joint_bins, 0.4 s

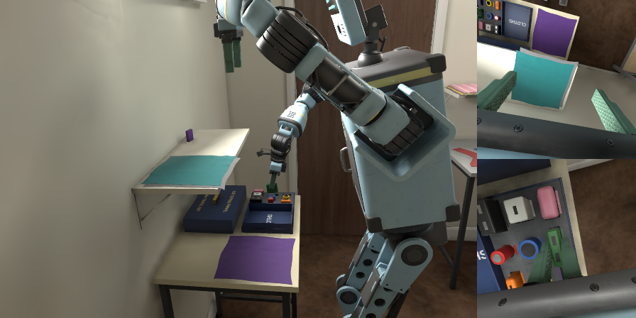R joints 94 66 -124 115 -129 49 67, 373 -353 73, 23 0 -97, 0 -100 -1, 14. L joints 144 20 -89 72 -55 115 -120, 417 115 656, 0 0 -100, 0 100 0, 110. Torso joints 500. Base. Camera 230 1091 751, 18 -92 -35, -98 -17 -8

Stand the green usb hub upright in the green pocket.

126 127 128 127 126 127 130 28 128 128 128 128 128 128 128 255 128 128 128 128
